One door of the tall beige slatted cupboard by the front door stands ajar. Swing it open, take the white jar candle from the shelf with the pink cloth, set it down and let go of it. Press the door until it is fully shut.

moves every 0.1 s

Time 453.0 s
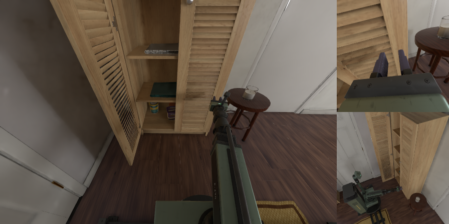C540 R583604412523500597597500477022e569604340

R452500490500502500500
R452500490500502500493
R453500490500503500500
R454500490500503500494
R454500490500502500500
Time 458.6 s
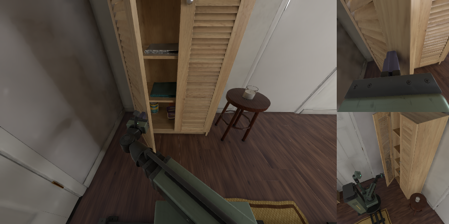C540 R472604373517500599599500483000e481604308

R542500528500497500500
R540500532500497500500
R538500535500497500500
R535500538500497500500
R532500540500498500500
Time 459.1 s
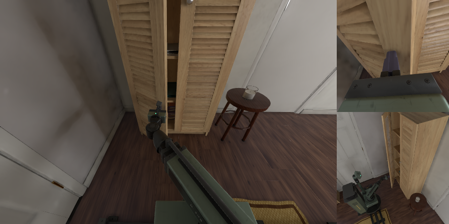C540 R493604392511500599599500489000e500604321

R529500543500498500500
R526500545500497500500
R523500547500497500500
R520500548500497500500
R515500545
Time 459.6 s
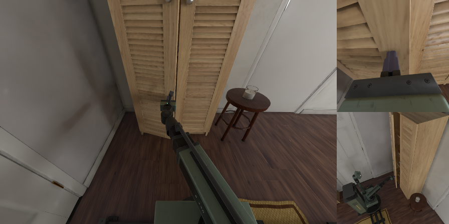C540 R506604417505500600600500495000e512604342

R511500541500498500500
R508500536500498500500
R505500530500498500500
R503499524
R501499519500499500500
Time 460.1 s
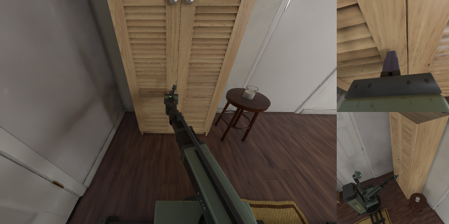C540 R509604433502500600600500498000e515604360

R501500514
R501500510
R500500507
R500500504
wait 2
R500500500500500500510
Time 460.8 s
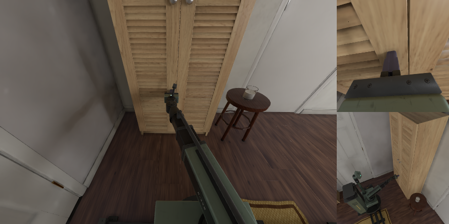C540 R510604437502500600600500498000e516604364

R499500493500500500540
R499500479500500500540
R499500467500500500540
R500500460500500500540
R499500458500500500540
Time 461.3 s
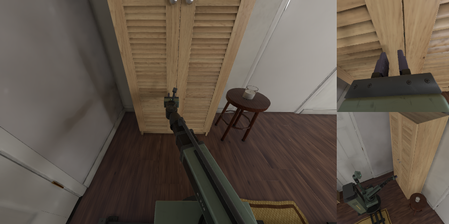C540 R509604421502500600600500498032e516604351

R499500458500500500540
R500500461500500500540
R499500471500499500540
R500500482
R500500492
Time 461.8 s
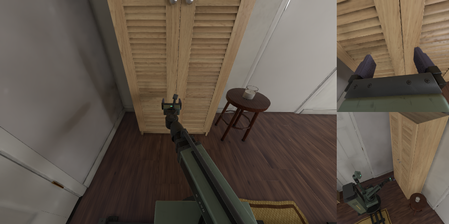C540 R509603405501500600600500499094e517604334

hold
hold
R500500500
hold
hold
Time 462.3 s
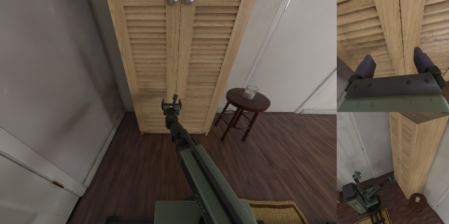C540 R509603405501500600600500499094e517604333

hold
hold
hold
hold
hold
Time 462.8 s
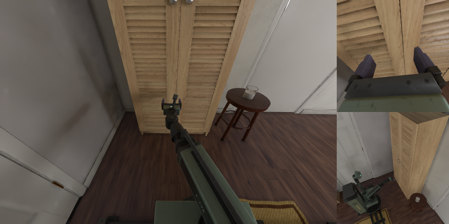C540 R509603405501500600600500499094e517604333

done
